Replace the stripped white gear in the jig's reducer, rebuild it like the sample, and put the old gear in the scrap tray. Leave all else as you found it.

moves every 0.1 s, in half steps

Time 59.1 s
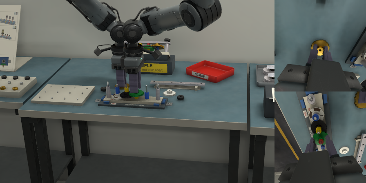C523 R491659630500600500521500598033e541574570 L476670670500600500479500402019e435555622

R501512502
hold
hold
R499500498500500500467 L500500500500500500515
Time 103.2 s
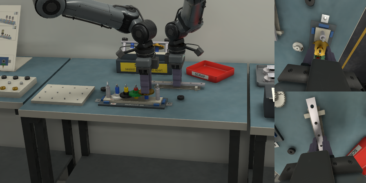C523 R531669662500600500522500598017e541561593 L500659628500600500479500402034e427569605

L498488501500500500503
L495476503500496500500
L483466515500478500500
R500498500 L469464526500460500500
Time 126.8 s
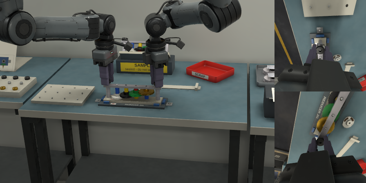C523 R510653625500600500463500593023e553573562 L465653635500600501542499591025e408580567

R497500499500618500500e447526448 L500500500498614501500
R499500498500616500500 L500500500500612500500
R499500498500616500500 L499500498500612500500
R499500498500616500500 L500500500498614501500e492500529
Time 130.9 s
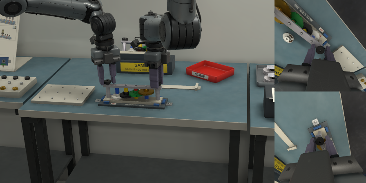C523 R510653625500600500469500405032e524580539 L465653635500600500410500456032e396568610

R500500500500386500500 L499500498500388500500
R500500500500388500500 L501500502501388502500
R500500500501388502500 L501500502501386502500
R500500500499388503500 L500500500500386500500
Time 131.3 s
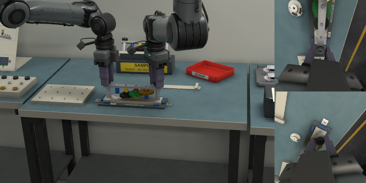C523 R510653625500600500543500410032e528580538 L465653636500600500465500406032e398574598

R500500500498388501500 L499500498500388500500
R499500503500386500500 L500500500501388502500
R500500500500386500500 L503500501500386500500
R502500499500388500500 L500500500500386500500
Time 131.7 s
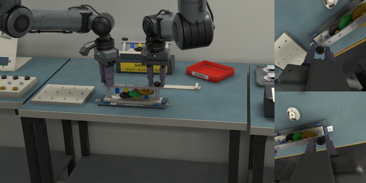C523 R510653625501600500599499486032e532580541 L465653635500600499559499419032e403578585

R500500500500388500500e523498526 L500500500503388501500
R498500501500388500500 L500500500503388501500
R500500500498386501500 L501498502500388500500
R500500500498386501500 L500500500500388500500
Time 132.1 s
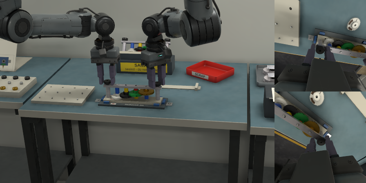C523 R510653625500600500575500566032e538579546 L465653635500600499600500493032e405580574

R500500500500388500500 L500500500501388502500
R500500500500388500500 L501500502503388501500
R500500500498388501500 L501500502502388499500
R500500500498388501500 L500500500500388500500
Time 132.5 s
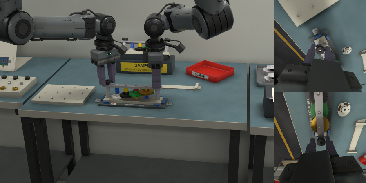C523 R510653625500600500497500600032e547577556 L465654635500600499570500571032e407580569

R500500500500388500500 L500500500501388502500
R500500500500388500500 L500500500501388502500
R500500500498388501500 L500500500500386500500
R500500500498388501500 L500500500500386500500
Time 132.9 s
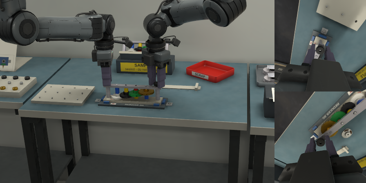C523 R510653625500600500422500563032e557571567 L465653635500600499491501600032e411580566

R501500502500386500500 L500500500501386502500
R500500500500386500500 L500500500501388502500e521498499
R498498501500388500500 L501500502500388500500
R498500501498388501500e517474532 L497500502500388500500
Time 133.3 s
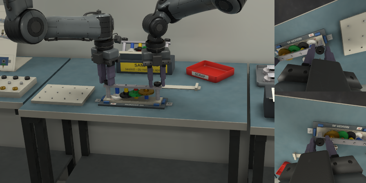C523 R510653625500600500402500481032e563564576 L465653635501600500418501557032e417579565

R500500500498404501482 L500500500501404502482
R500500500500448500500 L500500500499450503500
L500500500500486500500
hold
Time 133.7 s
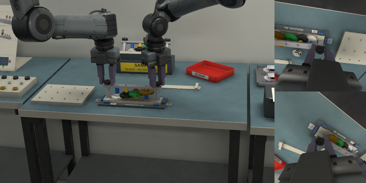C523 R510653626501600500414501450024e565561580 L465653635500600500404500526025e423578565

hold
hold
R496500498499518503500 L500500500500520500500
R496500498501562502500 L500500500500564500500
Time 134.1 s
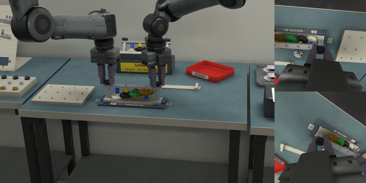C523 R510653626500600500408500460024e565561579 L465653635500600500408500539025e422578565

R496500498500600500500 L500500500500600500500
R496500498498614501500 L499500498500612500500
R496500498498616501500 L499500498500612500500
R496500498500618500500e469534458 L499500498500614500500
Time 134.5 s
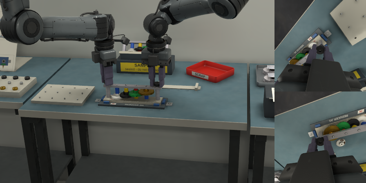C523 R510653625500600500409500542023e561567572 L465653635500600500468500595025e414579566

R497500499500616500500 L500500500500614500500
R497500499500616500500 L500500500500612500500
R497500499500618500500e456528454 L500500500500612500500
R497500499500616500500 L500500500500612500500
